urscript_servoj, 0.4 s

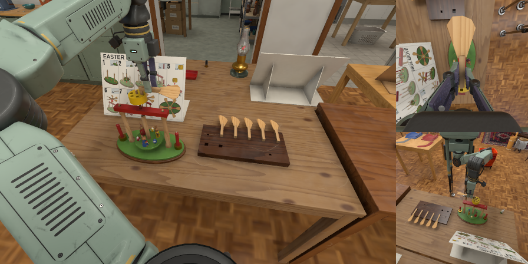R joints -54 118 82 77 63 103 -102, 761 93 302, 0 0 -100, -96 29 0, 11. Torso joints 618. Base. Camera 238 -8 592, 72 -7 -69, -10 -99 0
servoj([-0.9370, 2.0675, 1.4344, 1.3462, 1.1017, 1.7919, -1.7742])
rq_move(231)
set_torso([0.618])
set_base([0.000, 0.000, 0.0000])

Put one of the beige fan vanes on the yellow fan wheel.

servoj([-0.9436, 2.0547, 1.4416, 1.3684, 1.1097, 1.7742, -1.7817])
rq_move(255)
